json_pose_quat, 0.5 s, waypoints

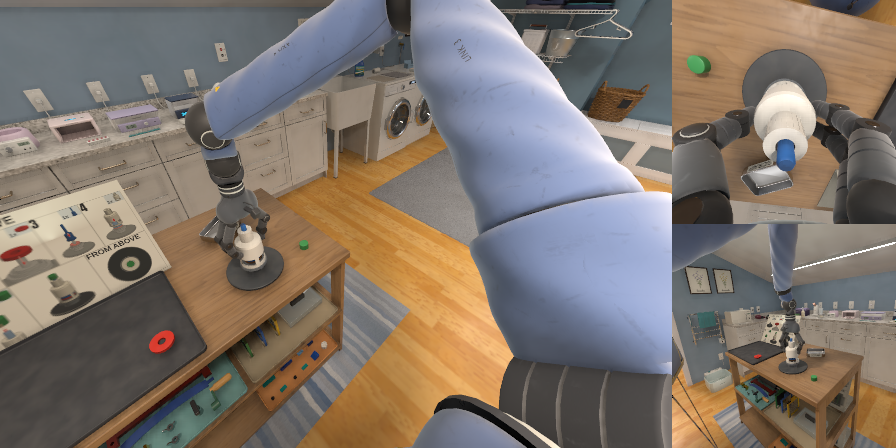R 738 -35 898, 0 0 -100, -44 90 0, 65, tips 0 -45 176, 15 43 178, -15 43 178. Camera 134 -40 1430, 69 -32 -65, -42 -91 0
{"arm": {"position": [0.738, -0.035, 0.898], "rotation": [0.001, 0.228, -0.974, 0.001], "gripper": 0.065, "thumb": [0.000, -0.045, 0.176], "index": [0.015, 0.043, 0.178], "middle": [-0.015, 0.043, 0.178]}}

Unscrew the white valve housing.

{"arm": {"position": [0.738, -0.033, 0.898], "rotation": [0.001, 0.670, -0.743, 0.000], "gripper": 0.051, "thumb": [0.000, -0.012, 0.167], "index": [0.015, 0.018, 0.173], "middle": [-0.015, 0.018, 0.173]}}
